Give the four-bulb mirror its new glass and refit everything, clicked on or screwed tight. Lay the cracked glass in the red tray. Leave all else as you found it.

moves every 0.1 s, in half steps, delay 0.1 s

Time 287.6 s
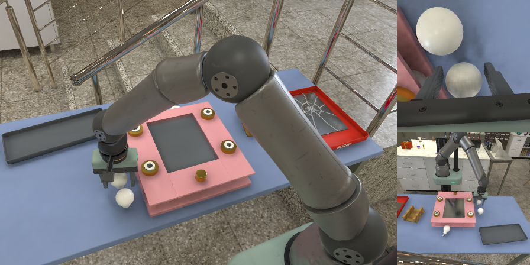C545 R456684378500600500401500487046e516563350

hold
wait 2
R500470500
R500438500
R502420501
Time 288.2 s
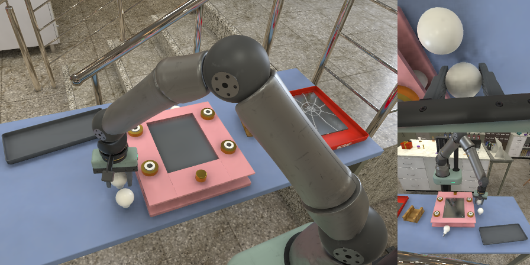C545 R456679378500600500401500487046e519560348

R506420502500494500500
R520424509501474498500
R541436515501450498500
R561462524500422500500
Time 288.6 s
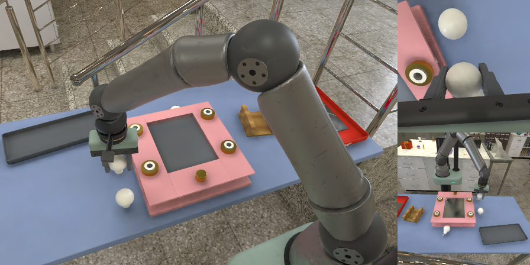C545 R459662379500600501404500474046e529552347

R575484528498402499500
R578496531498394499500
R578498531500390500500
R581500530501390498500
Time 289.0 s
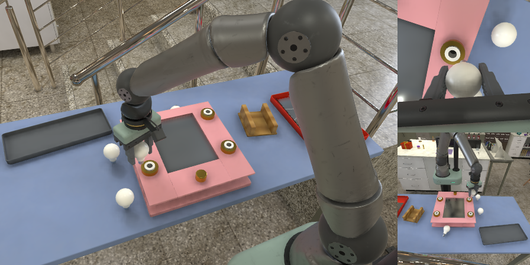C545 R473659385500600500438500422046e539548351

R581500530501390498500
R580500532500390500500
R580500532500390500500
R578500531500390500500
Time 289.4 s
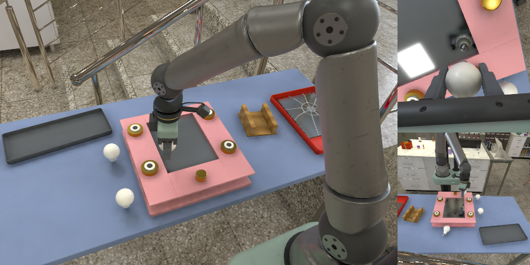C545 R493659393499600500526500403046e555543355

R581500530501390498500
R581500530501390498500e558492512
R578500531501390498500
R580500532500392500500
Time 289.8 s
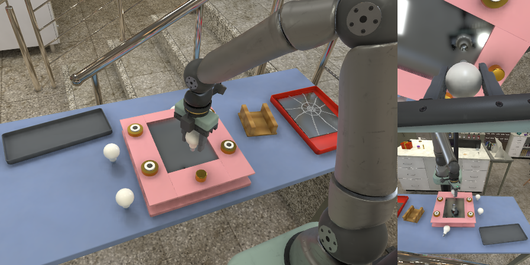C545 R509659398500600500584500446046e564542357

R576500530500400500500
R565502526500422500500
R549506519500450500500
R527504509501476498500
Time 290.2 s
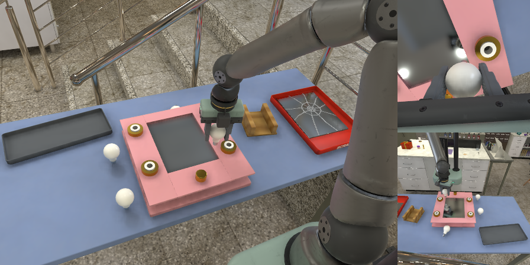C545 R526659405499600500598501519046e577541358

R507500503501492498500
hold
hold
R520500509498474499500
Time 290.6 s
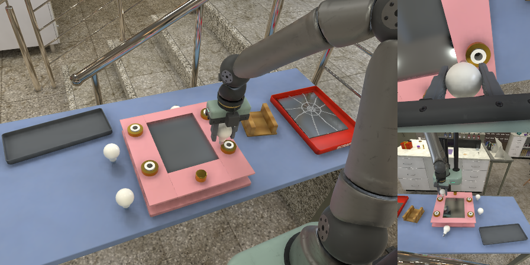C545 R528660406500600501597500526046e577541359

R539500516498448499500
R535512515498448499500
R519526506498462499500e522514529
R507530503500478500500e519516532
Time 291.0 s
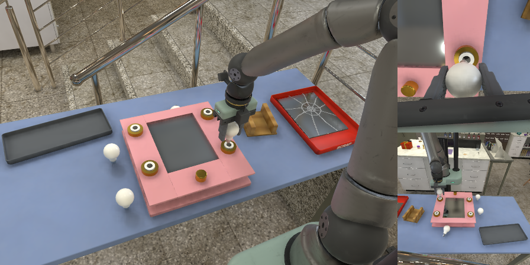C545 R534660408501600500586500552046e581542360

R502524501e511514524
R498514499
hold
hold
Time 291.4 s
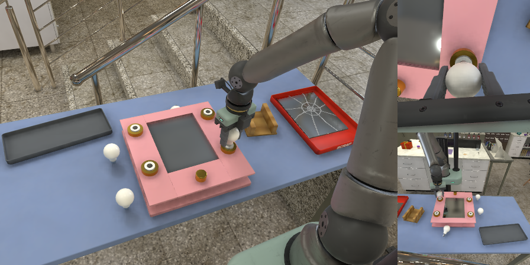C545 R535665409501600500580500560046e584545366

R500502500500550500500
R500502500500598500500
R500502500500616500500
R500502500500618500500
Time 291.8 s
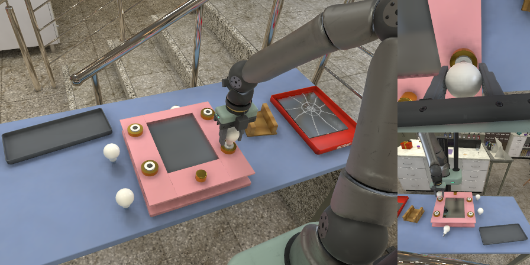C545 R535665409501600499596500528046e581544364

R500502500500616500500
R500502500500616500500
R500502500500616500500
R500502500500616500500
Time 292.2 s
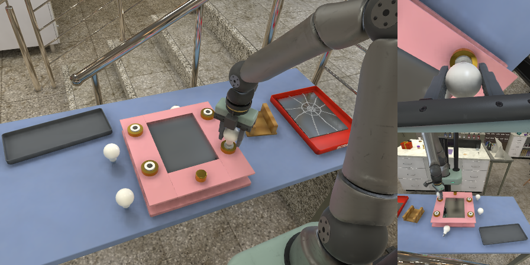C545 R535666409500600499583500444046e575542361

R500502500500616500500
R500502500502616501500
R502502501502616501500
R502502501500616500500
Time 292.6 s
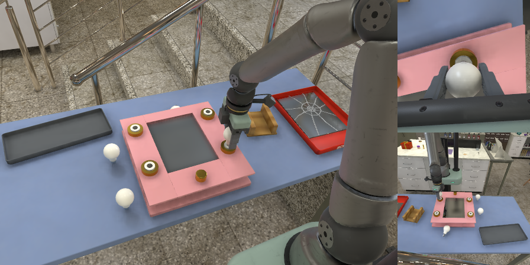C545 R535666409499600500498500400046e569541357

R502502501500614500500
R501502498502614501500
R501502498500616500500
R501502498500616500500
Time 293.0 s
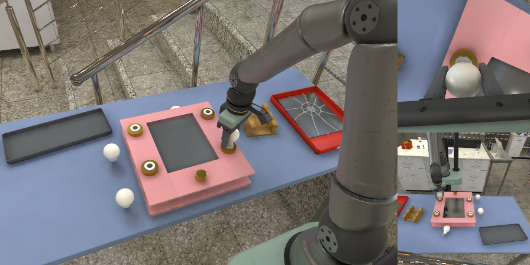C545 R535666409499600501430500429046e566541355

R501502498500616500500
R501502498500616500500
R501502498500616500500
R501502498500616500500
